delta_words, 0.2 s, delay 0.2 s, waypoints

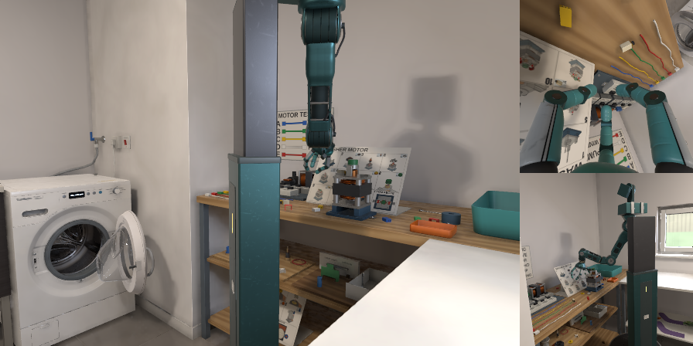R 237 123 1447, -28 83 49, -75 -51 42, 35, tips 0 -26 153, 22 13 153, -22 13 153. Base. Camera 296, 0 10 99, 100 0 0

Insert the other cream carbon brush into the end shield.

R left 5 down 4 away 30 tipaway 3 cw 16 tipleft 7 open 1i499500500m500500500 B500500500
